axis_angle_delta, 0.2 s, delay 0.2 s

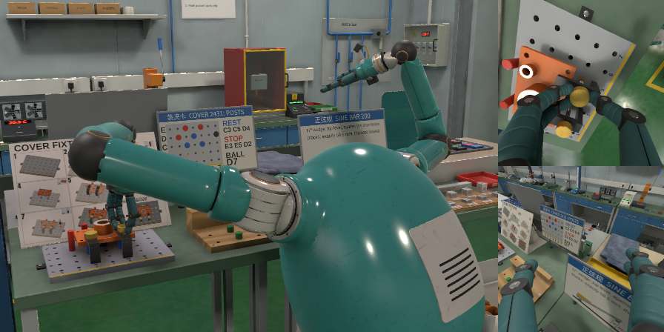R 405 -423 403, 88 21 -42, 28 -96 11, 126, tips 0 -75 146, 12 74 147, -12 74 147. L 523 276 92, 3 1 -100, -100 0 -3, 22, tips 0 19 145, 12 -19 146, -12 -20 146. Base. Camera -642 956 547, 70 -67 -23, -70 -72 -1

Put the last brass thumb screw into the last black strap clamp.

right position: 0.0 -0.1 0.0
left position: -0.1 -0.2 0.0; rotation: 0.00 0.00 -1.00 6.5; gripper: 2.8; thumb: 0.0 0.4 0.0; index: 0.0 -0.4 0.0; middle: 0.0 -0.3 0.0
base: 0.0 0.0 0.0
